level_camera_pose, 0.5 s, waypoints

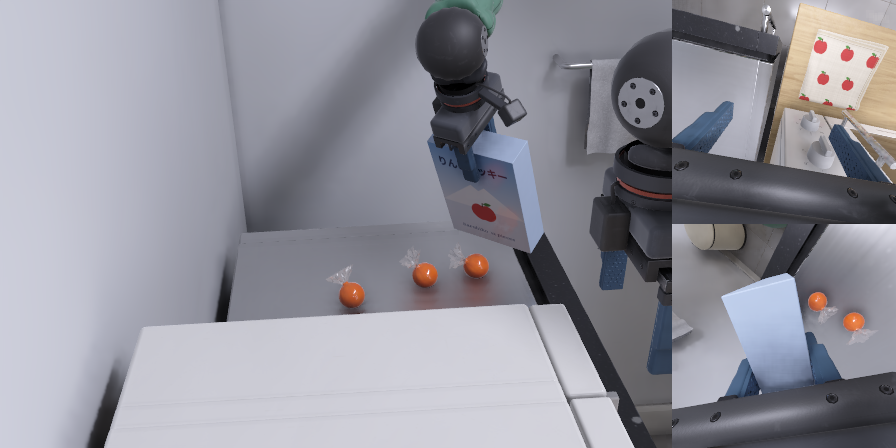R 180 480 1004, 25 91 32, -58 41 -71, 44. L 241 421 553, 0 100 0, 3 0 -100, 110. Camera 678, -3 50 87, 100 5 0
R545620501525591532442541429044 L560605388500600500503500400110

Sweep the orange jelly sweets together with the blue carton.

R539629494526591532442541430042
